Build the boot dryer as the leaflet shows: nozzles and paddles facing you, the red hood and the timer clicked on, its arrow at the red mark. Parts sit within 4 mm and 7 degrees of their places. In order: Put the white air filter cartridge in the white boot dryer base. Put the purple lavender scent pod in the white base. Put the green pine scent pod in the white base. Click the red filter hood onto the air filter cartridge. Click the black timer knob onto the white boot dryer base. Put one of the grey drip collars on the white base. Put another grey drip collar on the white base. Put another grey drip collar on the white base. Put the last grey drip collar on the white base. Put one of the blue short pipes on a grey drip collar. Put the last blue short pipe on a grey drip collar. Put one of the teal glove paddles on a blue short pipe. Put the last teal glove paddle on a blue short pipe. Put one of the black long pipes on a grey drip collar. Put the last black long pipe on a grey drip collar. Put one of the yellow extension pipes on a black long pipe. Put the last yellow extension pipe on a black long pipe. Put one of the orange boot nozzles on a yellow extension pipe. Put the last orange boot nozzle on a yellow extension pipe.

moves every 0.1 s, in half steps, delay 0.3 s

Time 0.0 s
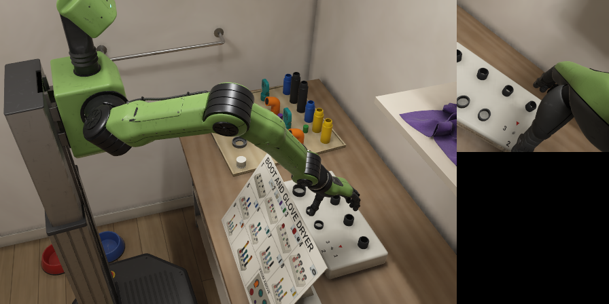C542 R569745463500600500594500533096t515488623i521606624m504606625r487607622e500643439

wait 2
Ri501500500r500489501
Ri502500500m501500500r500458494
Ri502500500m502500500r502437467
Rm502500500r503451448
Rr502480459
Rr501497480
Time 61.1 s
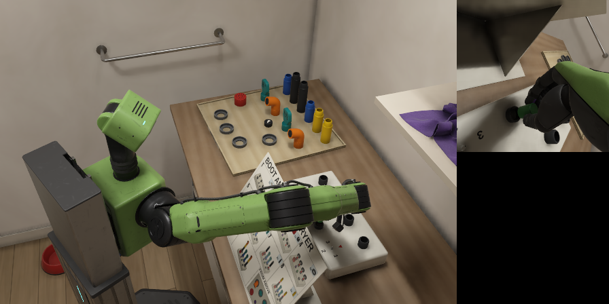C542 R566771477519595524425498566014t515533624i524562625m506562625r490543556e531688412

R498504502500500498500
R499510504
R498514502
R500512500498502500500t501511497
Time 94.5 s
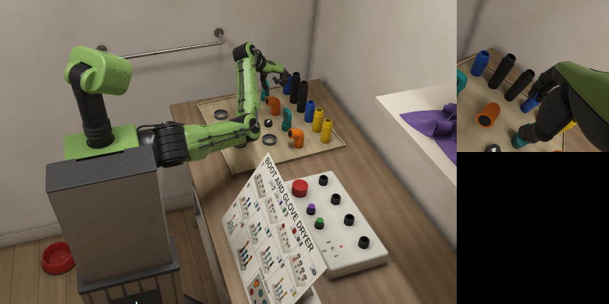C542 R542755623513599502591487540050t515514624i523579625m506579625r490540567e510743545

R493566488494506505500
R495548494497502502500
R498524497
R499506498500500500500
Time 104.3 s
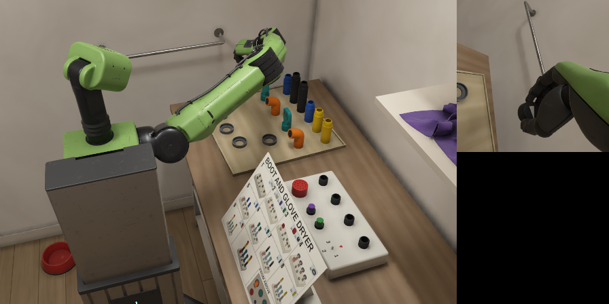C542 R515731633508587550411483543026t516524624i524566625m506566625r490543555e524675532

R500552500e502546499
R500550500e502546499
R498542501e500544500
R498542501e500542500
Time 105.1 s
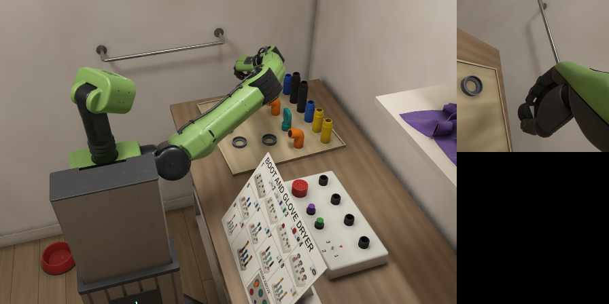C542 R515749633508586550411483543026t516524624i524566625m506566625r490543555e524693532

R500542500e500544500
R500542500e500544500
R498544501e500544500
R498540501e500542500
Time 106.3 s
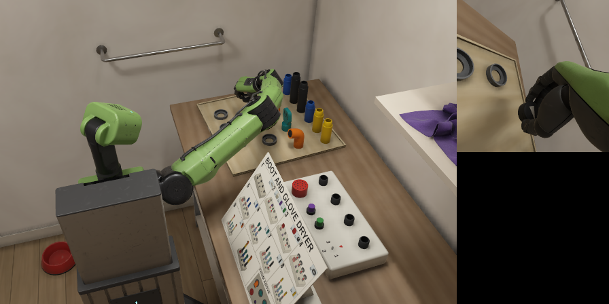C542 R515771633507586550411483543027t514524624i524566625m507567626r490543555e524716532

R510512490493494498500
R520518483486490495500
R528522474480486493500
R531524468475484493500
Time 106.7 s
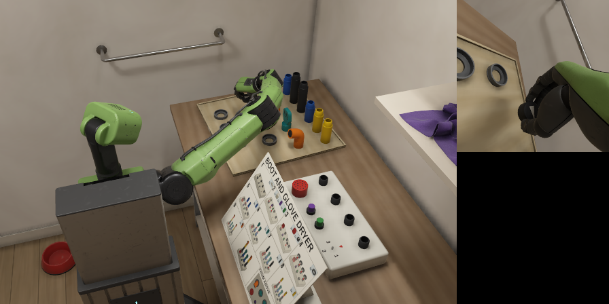C542 R515772633508587549411484543027t516524624i524566625m507567626r490543555e524716532

R530524463472484493500
R524526462472484493500
R518528464474486495500
R514530468478490497500
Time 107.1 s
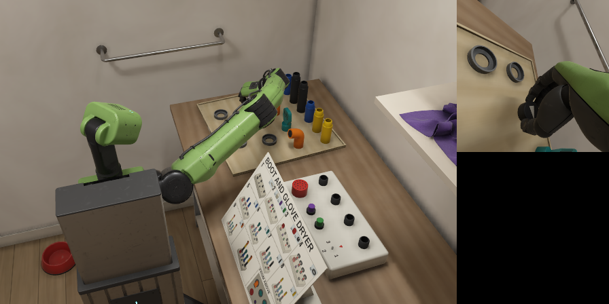C542 R521777627507592538407493535027t516525624i524566625m507567626r490543555e521717536

R509530476483494497500
R505528484489498498500
R501516492
hold
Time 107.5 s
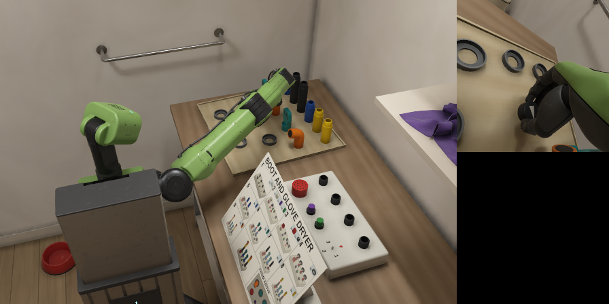C542 R526783618508598520403502526027t516525624i524566625m507567626r490543555e518720541

hold
R499500498503494500500
R500502500506492498500
R500508500504496499500
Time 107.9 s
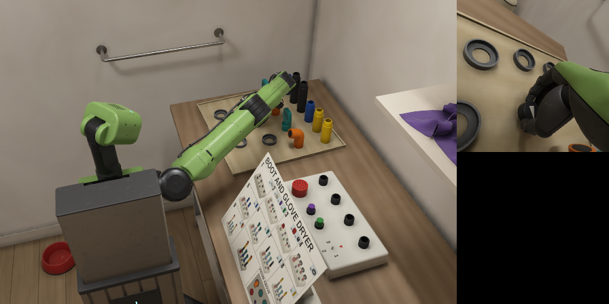C542 R526787616508598516403504525027t516525624i524566625m507567626r490543555e518722543

R499516498503502500500
R500520500500504500500
R500518500500504500500
R500512500
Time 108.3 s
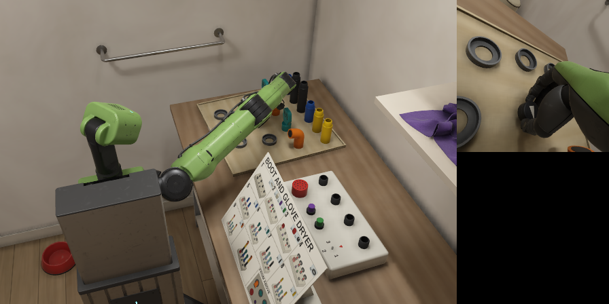C542 R526787616508598519402504521027t516525624i524566625m507567626r490543555e518722542

R500508500500502500500
hold
hold
Rt501511498i499494499m499494498
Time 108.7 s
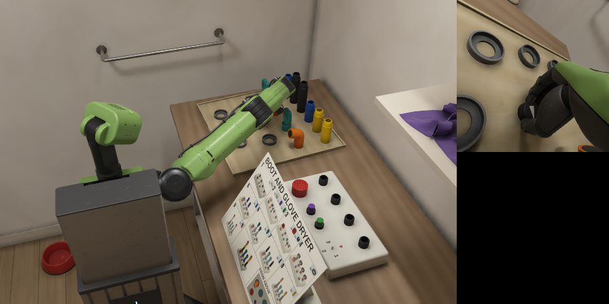C542 R526791616508598519403504524027t516525624i524566625m507567626r490543555e519723541

Rt500504500i500498500m500498500
Rt500499500i500501500m500501500
Rt500498500i500502500m501502500
R500502500t500497500i500504500m500504500
Rt500496500i500505500m500505500
Rt500493500i500512500m500508500r500498505
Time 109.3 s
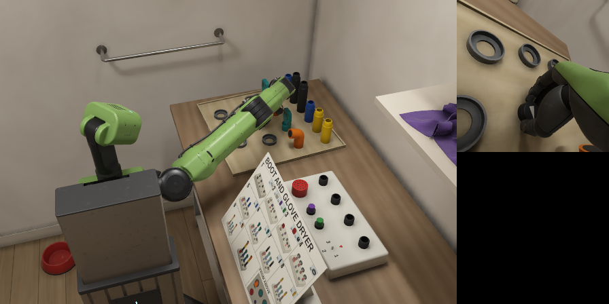C542 R526792616509598519403504524029t516523624i524567626m507567626r490543555e519723541

Rt500496500i500512500r500499506
Ri500511500r500500507
Ri500507500m499501500r500499506
R498498501i500505500
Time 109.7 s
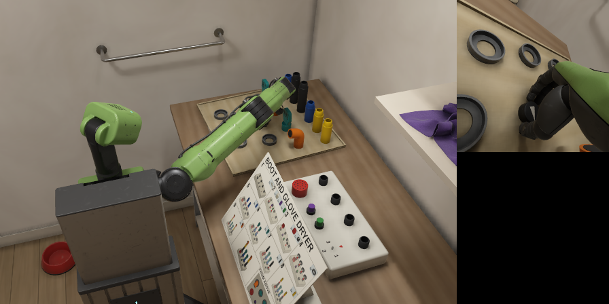C542 R526792616509598519403504524042t515517624i524573625m507575626r490541558e519723541

R498478501500496500500i500503500
R497458502500494500500t500498500m500503500r500500501
R491454502496502505500i500498500
R485460503493514508500i500497500
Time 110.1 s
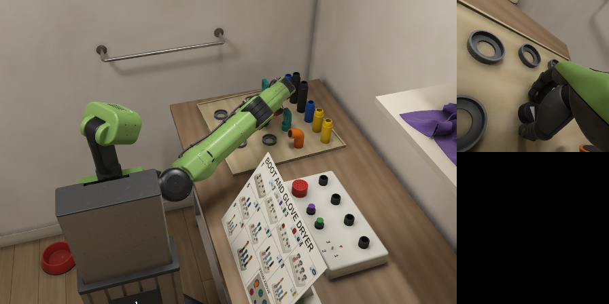C542 R526791616508598518403504524048t515516624i523582625m506577626r490540565e519723541

R485462506491524511500
R489464505489526513500
R503472500491526511500
R514484499492524509500
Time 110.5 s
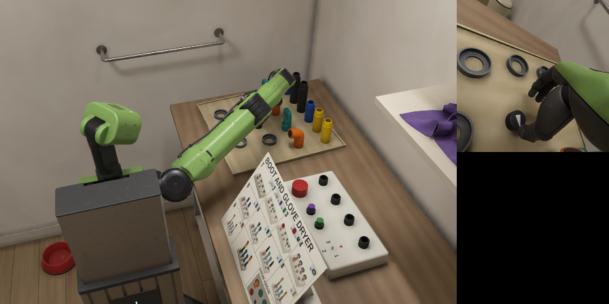C542 R524782616505599515404501529050t515514624i523580625m506580626r490540566e518720542

R518502497493522508500
R515518497495520506500
R510530497495514504500
R504532499498508501500
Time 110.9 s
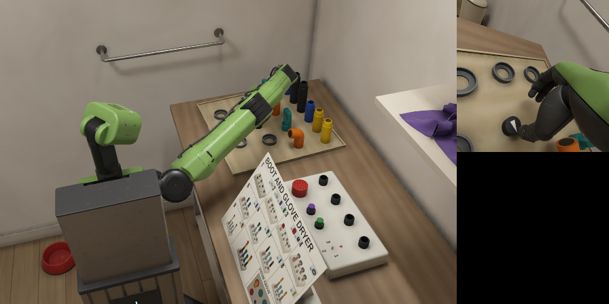C542 R525777616500600508412496547050t515514624i523579625m506580626r490540566e519719540

R500520500
hold
hold
hold
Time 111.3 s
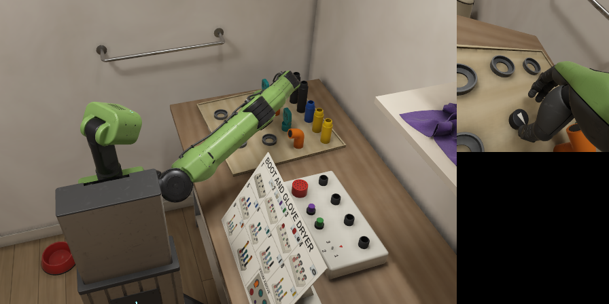C542 R527783616497600505417495555050t515514624i523579625m506580626r490540566e521721539

hold
R500502500
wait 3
R500512500500504500500
R500526503499506498500t500504500i500496500m500495499
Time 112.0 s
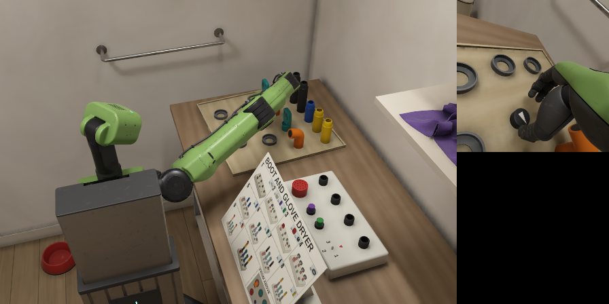C542 R527783616498600506417495555050t515514624i523579625m506580626r490540566e521722539

R500532503499506498500t500505500i500495500
R498530501500506500500i500495500m500495500
R500522500501506502500t500504500i500496500m500496500
R500516500500504500500t500504500i500496500m500496500
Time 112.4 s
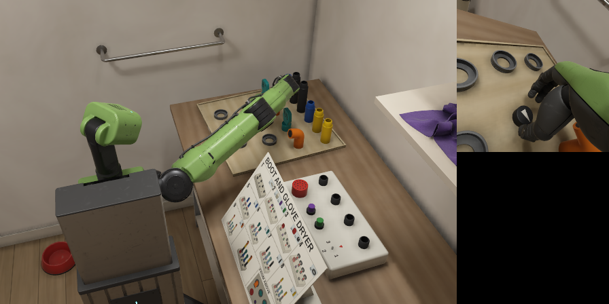C542 R527787616498600505418496557046t515516624i523577625m506577625r490540566e521723539

R500508500t499504500i500496500m500495500
Rt499504500i500496500m500495500
Rt500504500i500496500m500495500
Rt500505500i500496500m500495500
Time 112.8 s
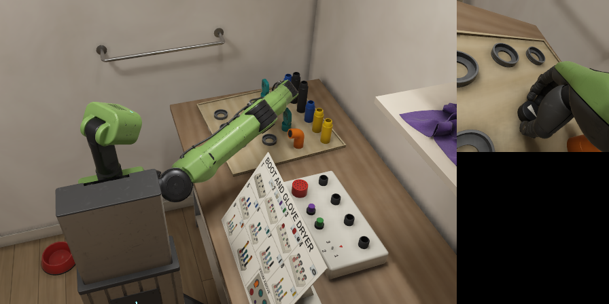C542 R527792616498600505420496560035t516521624i523572625m506572625r490540566e522724538

R500496500t500499500i500496500m500501500
R497478500500494500500t500505499i500499500m500499499
R490456500500486500500t501511497i500498499m500496498r500500498
R473446497500476500500t501515497i499496499m500494498r500500497
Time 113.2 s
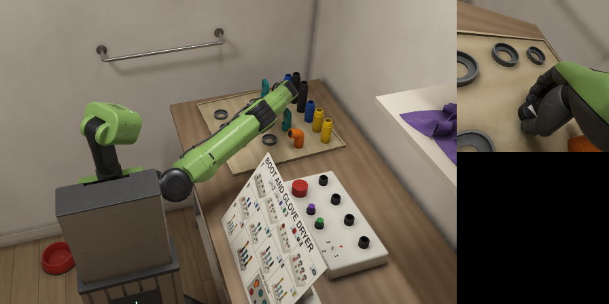C542 R527792616498600505420496560029t515523625i524568625m506567626r490540566e522724538

R455446493499470498500t501510498m500495499r500500497
R446454490497468500500m500494498r500500497
R442460488497466500500i499494498r500500497
R438464483497464500500t501509498r500500497
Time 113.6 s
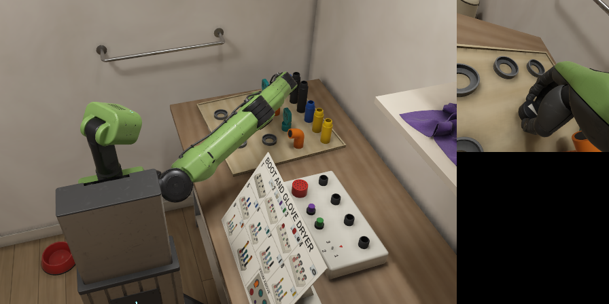C542 R523783616498600505413496549027t515526624i524568625m506568625r490540563e520721540

R434468481497464500500t500510498r500501497
R435470478498466501500i500495499r500501497
R435472476498466501500t500511497
R436474473497466500500r500501498
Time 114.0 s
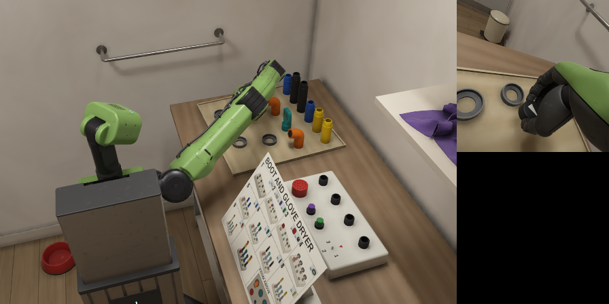C542 R510774613498600503403497525027t515525624i523568625m506567625r490541560e515715542

R436476470496466501500t501512497m500494498
R439478468496468501500r500501499
R445482466496470501500i499494498m500493498
R452484468496474501500
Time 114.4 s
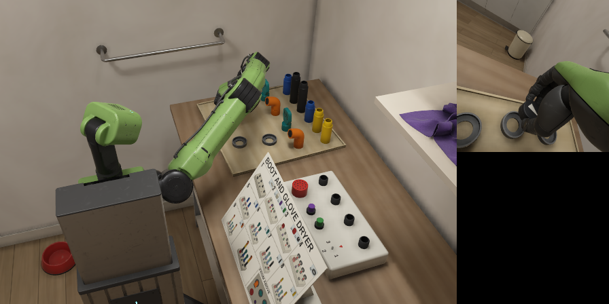C542 R496768608498600500400498499027t515526624i524568625m506567625r490542557e510708543

R464488474497480500500t501512497i499494499
R481494484498490501500t501513497
hold
Ri499493498
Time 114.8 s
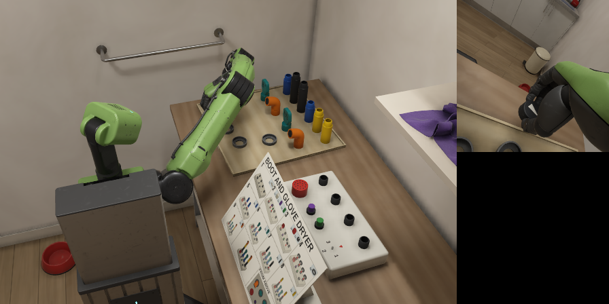C542 R484764601498600497403498478026t515526624i524567625m507567625r490543556e504701542

hold
hold
R500490500e500490500
R500474500e498474501
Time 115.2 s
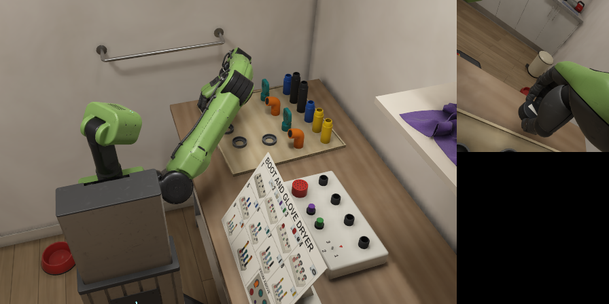C542 R483764600498600497403497475026t515526624i524567625m507567625r490543556e504700542

R498460501e498460501
R497458500e498458501
R499468498e500468500
R500486500
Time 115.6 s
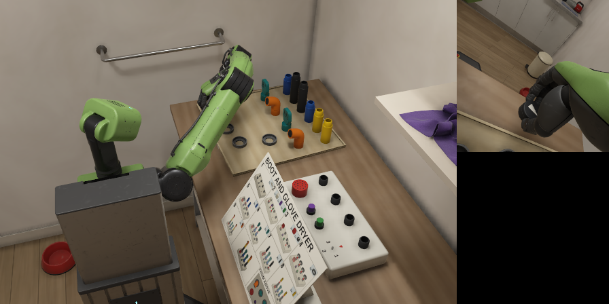C542 R483760600498600496403497475026t515526624i524567625m507567625r490543556e504697542

hold
hold
hold
hold
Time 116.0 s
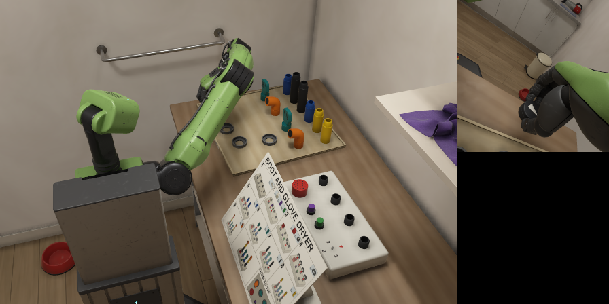C542 R483755599498600497403497475026t515526624i524567625m507567625r490543556e504691542

hold
B500500497
B500500489
B500500479
R502500499 B500500471
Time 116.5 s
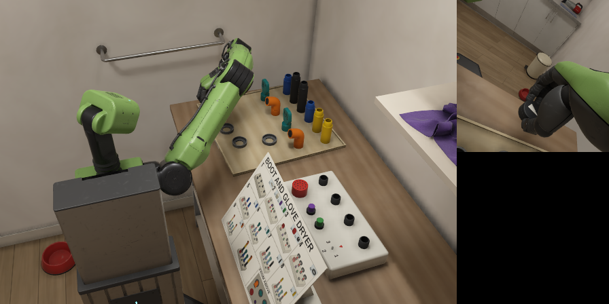C542 R483754599498600497403497475026t515526624i524567625m507567625r490543556e504691542

Rt502513497 B500500463
B500500455
R502498499 B500500448
B500500442
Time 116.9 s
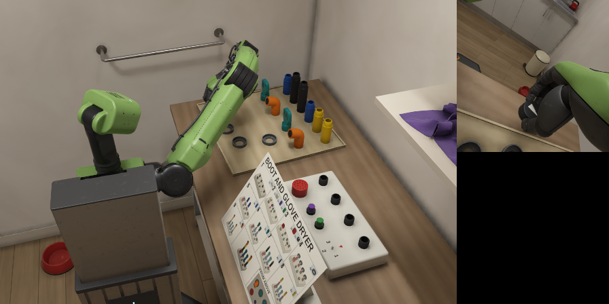C542 R490754596498600497402497481026t515526624i524567625m507567625r490543556e508691537

B500500437
R500500500 B500500432
B500500427
B500500423
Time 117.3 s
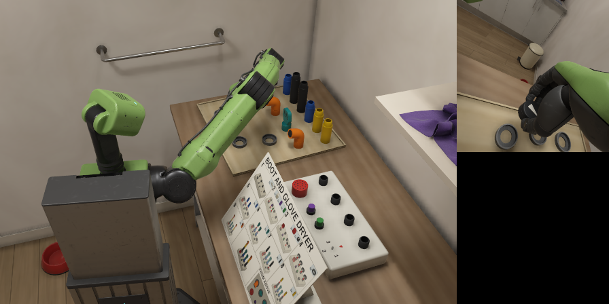C542 R511754584497600497400497496026t516526624i524567625m507567625r490543556e519691523

B500500421
B500500420
B500500419
R500498500 B500500419
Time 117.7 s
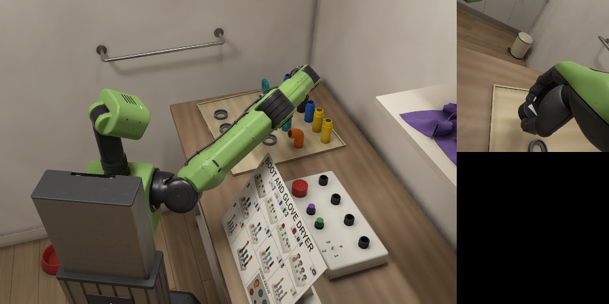C542 R536755561496600498402497518026t516526624i524567625m507567625r490543556e531691500

B500500420
B500500422
B500500425
B500500429
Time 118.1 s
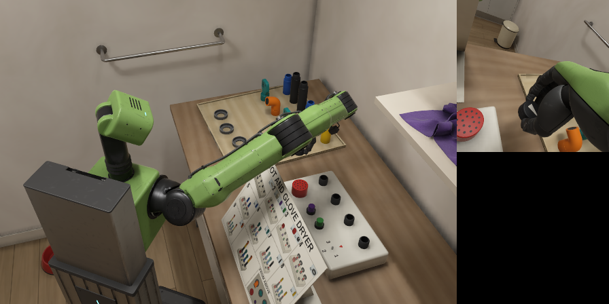C542 R558754530496600499409497542026t516526624i524567625m507567625r490543556e538691472

B500500434
R498500502 B500500439
B500500446
B500500453
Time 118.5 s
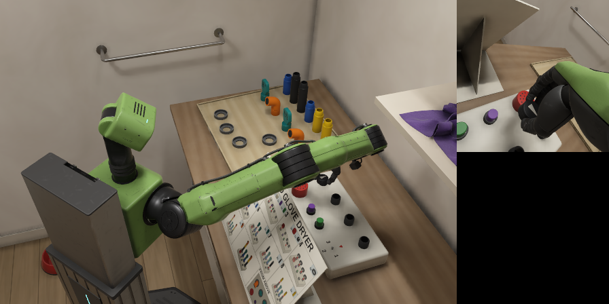C542 R571754497496600500421497561026t516526624i524567625m507567625r490543556e538691445

B500500460
B500500467
B500500476
R498500502 B500500485
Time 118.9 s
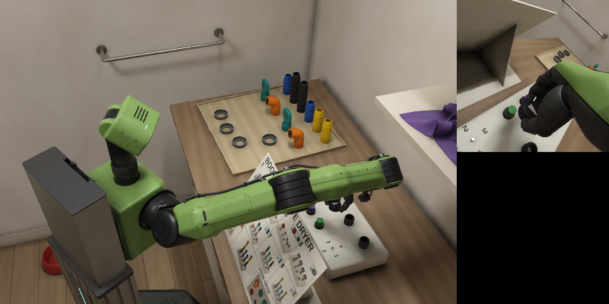C542 R575754471496600501433497574026t516526624i524567625m507567625r490543556e534691426

R499500504 B500500493
hold
hold
hold
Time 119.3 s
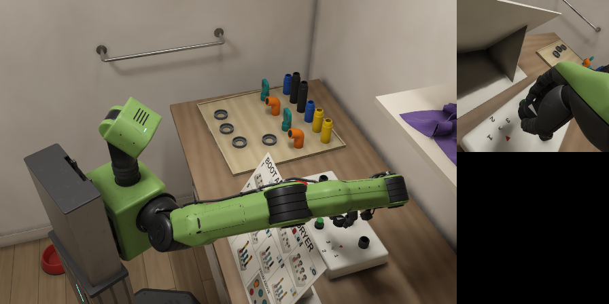C542 R575754459496600501439497579026t516526624i524567625m507567625r490543556e531691417

hold
R495526495502496502500
R491554490507490503500
R491570486511484502500
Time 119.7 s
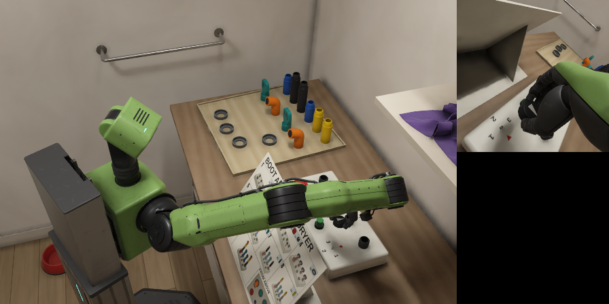C542 R575754459496600501439497579026t516526624i524567625m507567625r490543556e531691417

R493572485514482499500
R493560489512486497500
R497542495507492496500
R500522498
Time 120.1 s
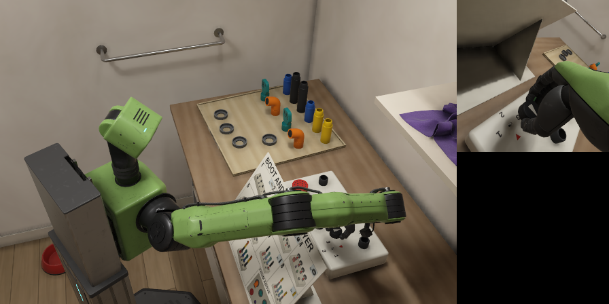C542 R574766457494600506432491573026t516526624i524567625m507567625r490543556e533695415

R500506500
hold
hold
hold
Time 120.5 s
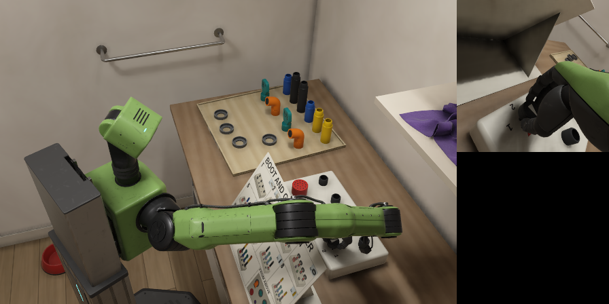C542 R573774456496599511428489569026t516526624i524567625m507567625r490543556e535700413

hold
hold
R500498498
hold
R500500500
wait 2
R500506502t500513497m499493497
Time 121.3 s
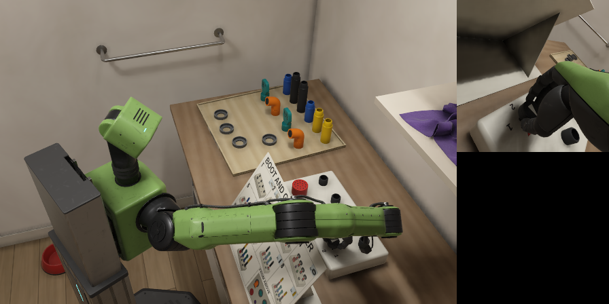C542 R573774455496599511428489569026t516526624i524567625m507567625r490543556e535700413

R502512502498502498500
R502514502
R500512500
R498512500
R500512500
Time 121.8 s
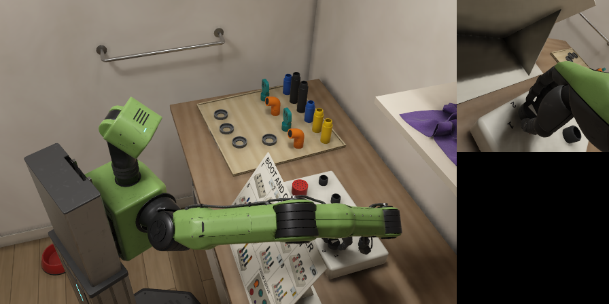C542 R574776456496599510429490569026t515525624i524567625m506567625r490543556e535700413

R500512500500500498500
R500512502
hold
R500502500
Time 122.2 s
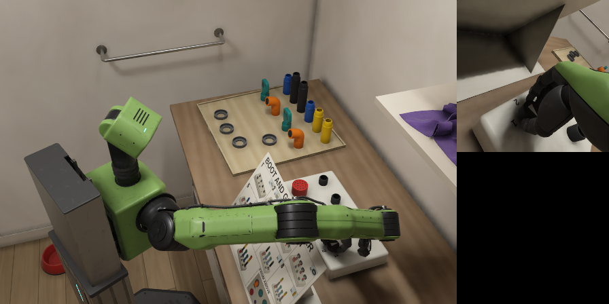C542 R573779456497599510429491570026t515526624i524567625m506567625r490543556e536701414

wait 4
R500502500
hold
hold
Rt500507499i499497499m500497499
Rt501500500i500500501m500499500
Rt500498500i500501500m500501500
Rt500497500i500503500m500503500
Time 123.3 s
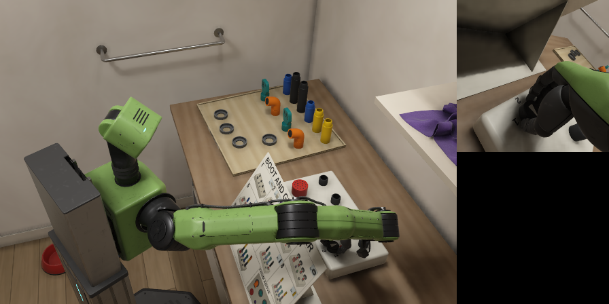C542 R573780456497599510429491569026t515526624i524567625m506567625r490543556e536702414

Rt500496500i500504500m500504500
Rt500494500i500506500m500506500r500499502
Rt500493500i500504500r500499505
Rt500493500r500498506
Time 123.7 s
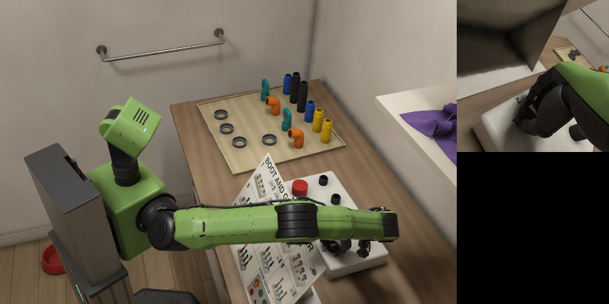C542 R573780456497599510429491570031t515524624i524570625m506569625r490543556e536702414

Rt500494500i500501500r500498506
Rt500495501r500499505
R500492498m501501500
R500478500500500502500
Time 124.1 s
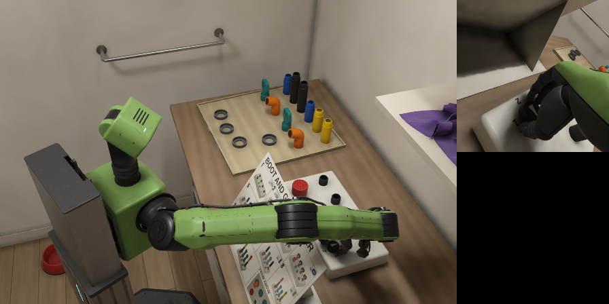C542 R573780456497600510429491569040t515519624i524574625m506575625r490541562e536702414

R505472495t500501500
R513478487496500501500t500503500
R520490479492500502500
R522504479492500502500
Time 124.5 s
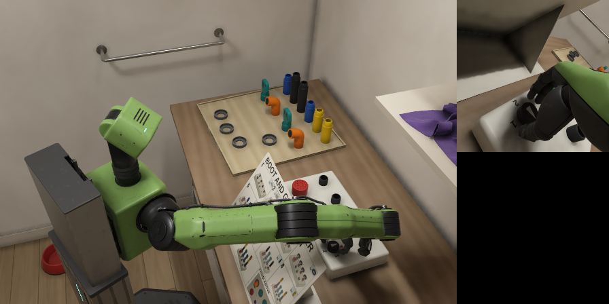C542 R574777456496599510429491569045t515515625i524575625m507575625r490540566e536701414

R517514484494500499500
R508522492
R502528500
R502538500498500498500m500499501
